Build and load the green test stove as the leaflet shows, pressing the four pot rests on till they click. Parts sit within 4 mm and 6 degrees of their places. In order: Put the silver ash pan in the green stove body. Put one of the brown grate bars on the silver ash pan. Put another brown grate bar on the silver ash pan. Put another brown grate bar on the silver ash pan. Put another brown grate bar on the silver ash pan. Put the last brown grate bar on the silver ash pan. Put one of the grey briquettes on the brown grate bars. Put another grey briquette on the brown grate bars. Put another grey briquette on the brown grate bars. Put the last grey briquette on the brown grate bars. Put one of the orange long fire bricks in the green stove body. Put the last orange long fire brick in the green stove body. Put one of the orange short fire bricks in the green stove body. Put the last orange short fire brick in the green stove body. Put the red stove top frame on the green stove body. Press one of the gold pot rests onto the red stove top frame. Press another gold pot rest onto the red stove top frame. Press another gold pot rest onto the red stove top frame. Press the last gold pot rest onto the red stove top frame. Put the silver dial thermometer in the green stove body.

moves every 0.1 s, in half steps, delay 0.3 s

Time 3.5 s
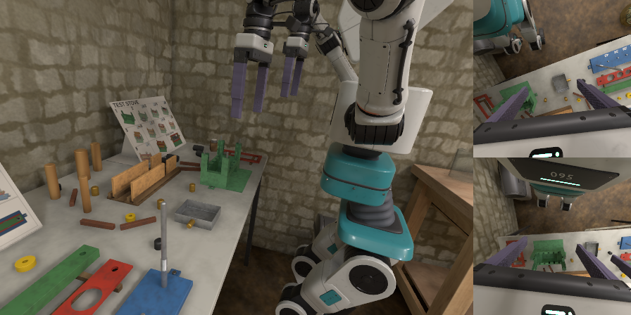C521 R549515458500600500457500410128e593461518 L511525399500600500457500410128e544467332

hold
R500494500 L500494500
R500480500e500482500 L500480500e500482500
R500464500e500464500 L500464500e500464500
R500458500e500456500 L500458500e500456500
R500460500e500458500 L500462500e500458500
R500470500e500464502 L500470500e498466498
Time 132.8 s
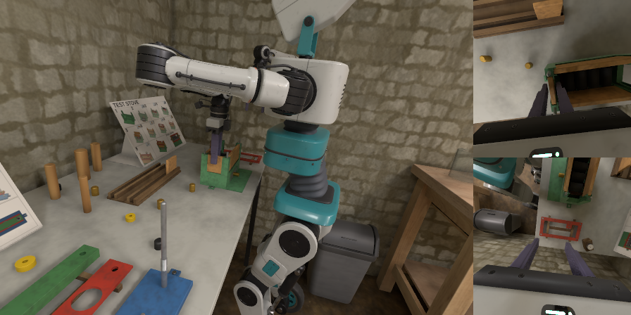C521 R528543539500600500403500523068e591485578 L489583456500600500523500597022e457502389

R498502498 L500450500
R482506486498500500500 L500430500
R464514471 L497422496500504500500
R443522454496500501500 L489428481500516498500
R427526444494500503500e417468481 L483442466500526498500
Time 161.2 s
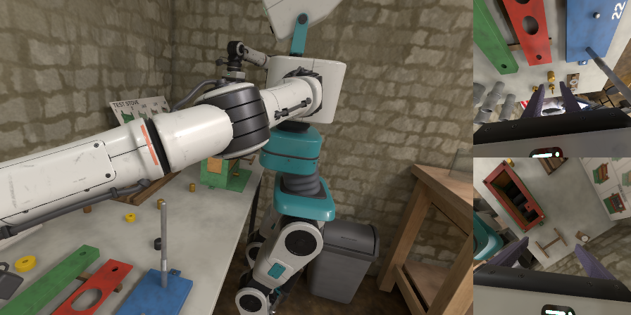C521 R497543527500600500446500584122e548486582 L432595254489587452597500477040e502515323

L500522500
L500544502500502500500
L500550502
L500542500
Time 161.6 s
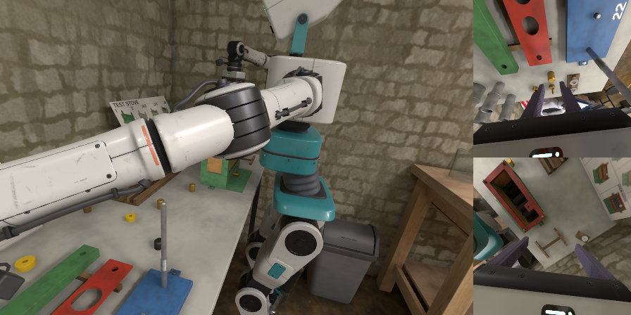C521 R497543527500600500446500584122e548486582 L432595255488587451597500477040e502515323

L500522500
L500506502
hold
L500500500500500500460
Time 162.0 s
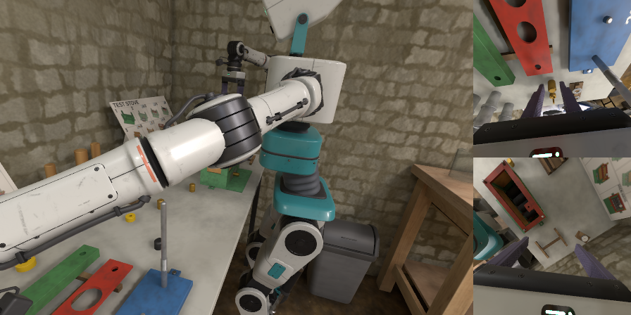C521 R497543527500600500446500584122e548486582 L432605255488587451597500476040e499520325

hold
L500500500
hold
hold
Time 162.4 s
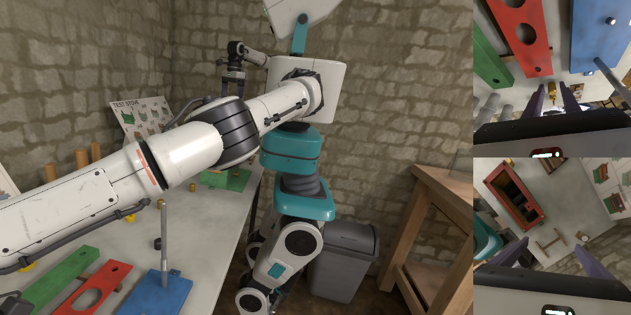C521 R497543527500600500446500584122e548486582 L432605255488587452597500476040e499520326

hold
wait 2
L500476500
L501452504500498500500
L507450521500494500500
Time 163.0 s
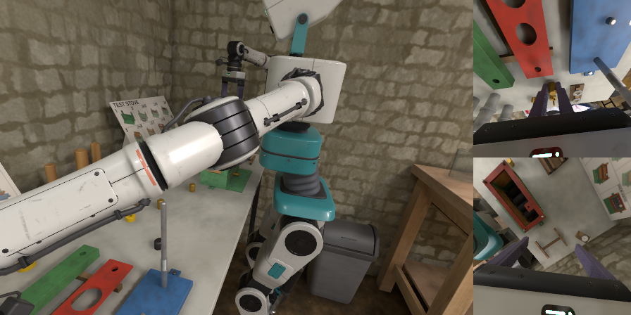C521 R497543527500600500446500584122e548486582 L432606255488587452597500476021e499520326

L516460544500490500500
L526470571500484500500
L533478592500478498500
L537482602500476498500
